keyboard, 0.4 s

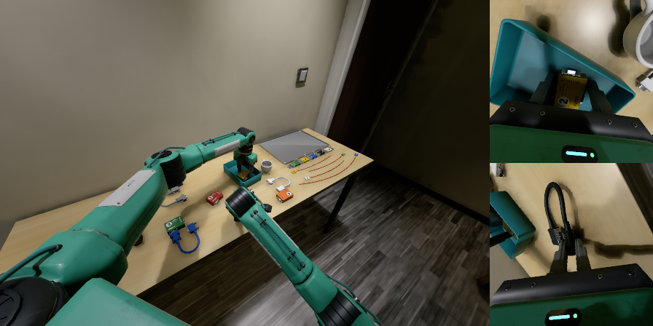R -17 568 455, -2 82 58, 3 58 -82, 14. L 1 572 683, 0 100 -1, 85 0 -53, 59. Camera 597, 0 60 80, 100 0 0

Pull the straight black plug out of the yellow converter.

R> r5 s3 z21 L> r39
